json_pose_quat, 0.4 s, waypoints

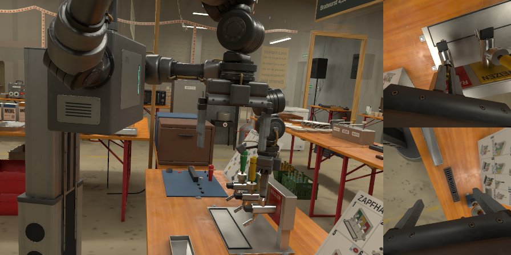R 437 -360 1170, 0 0 -100, 99 17 0, 110. L 567 29 948, 0 0 -100, 26 97 0, 7. Base. Camera 409 -988 1287, -8 99 -15, 99 9 7
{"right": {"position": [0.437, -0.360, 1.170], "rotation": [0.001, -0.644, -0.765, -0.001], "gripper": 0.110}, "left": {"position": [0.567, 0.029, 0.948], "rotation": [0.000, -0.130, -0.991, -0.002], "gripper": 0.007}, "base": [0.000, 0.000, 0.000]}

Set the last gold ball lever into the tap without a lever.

{"left": {"position": [0.567, 0.029, 0.945], "gripper": 0.026}}
